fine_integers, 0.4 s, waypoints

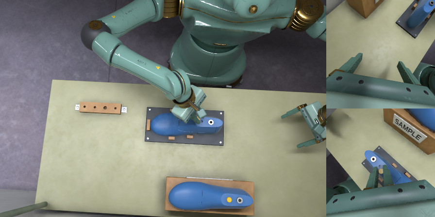R 561 -87 139, 27 45 -85, 86 -50 1, 14. L 563 241 118, 26 -43 -87, -86 -51 -1, 100. Base. Camera 747 -176 1114, -20 -3 -98, -12 99 -1
56081,-8672,13877,-24217,-13958,-6825,1426,56291,24122,11820,24443,-13959,6570,9972,0,0,0

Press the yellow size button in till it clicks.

56476,-7698,13656,-24218,-13959,-6832,0,56284,24142,11815,24442,-13958,6569,9972,-3,-3,0
